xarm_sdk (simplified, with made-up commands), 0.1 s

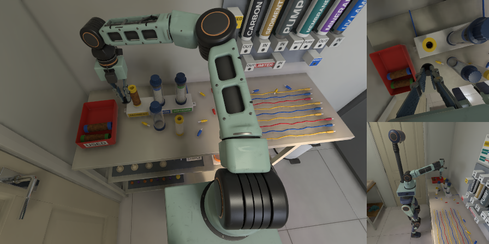R 511 315 187, 0 -1 -100, 0 -100 1, 14. Base. Head -8 57. Camera -11 126 743, 54 -7 -84, -13 -99 0
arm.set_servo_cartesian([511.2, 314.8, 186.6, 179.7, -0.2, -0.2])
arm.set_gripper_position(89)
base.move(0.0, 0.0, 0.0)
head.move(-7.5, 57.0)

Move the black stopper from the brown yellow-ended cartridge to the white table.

arm.set_servo_cartesian([493.6, 319.6, 140.0, 179.9, 0.2, -0.2])
arm.set_gripper_position(2)
base.move(0.1, 0.1, 0.0)
